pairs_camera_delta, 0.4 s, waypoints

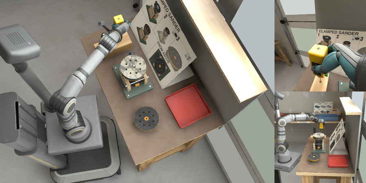R -87 -328 1542, -29 -40 87, 92 -36 14, 36, tips 13 13 104, 17 61 105, 4 62 105. Base. Camera 1586, 1 -32 -95

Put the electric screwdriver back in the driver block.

position x=-2 y=+16 z=+43 rotation rx=-0.1 ry=-0.1 rz=+0.0 grip=-15 thumb thumb_x=+3 thumb_y=+33 thumb_z=-11 index index_x=+0 index_y=-21 index_z=-7 middle middle_x=-1 middle_y=-12 middle_z=-4
